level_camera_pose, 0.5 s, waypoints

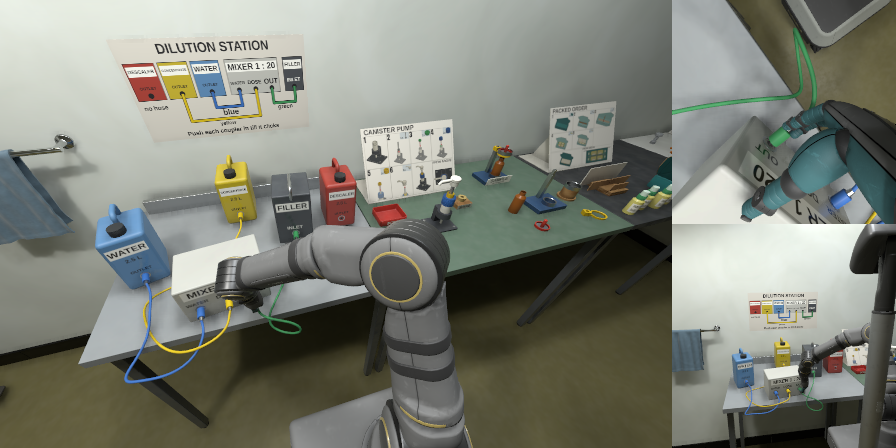R -214 558 408, -34 45 83, 17 90 -41, 81, tips 13 -9 104, 18 87 105, 3 87 105. Base. Camera 658, 0 65 76, 100 0 0
R447640352466545583517590459081t500500500i500500500m500500500 B500500500

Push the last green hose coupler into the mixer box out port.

R447638351466544583516590460081m501497501
